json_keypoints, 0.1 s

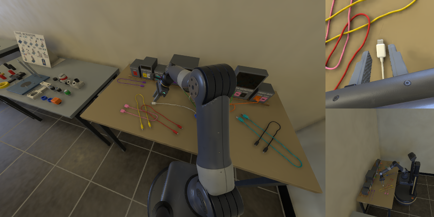R 474 383 56, -23 44 -87, 89 45 -1, 31. Base. Camera 12 178 592, 58 19 -79, 31 -95 0
{"arm": {"points": [501.8, 331.1, 160.8, 451.5, 371.9, 56.6, 496.9, 395.1, 56.2]}, "base": [0.0, 0.0, 0.000]}

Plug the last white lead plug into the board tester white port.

{"arm": {"points": [493.6, 327.9, 150.2, 447.6, 373.4, 46.0, 495.0, 391.9, 45.5]}}
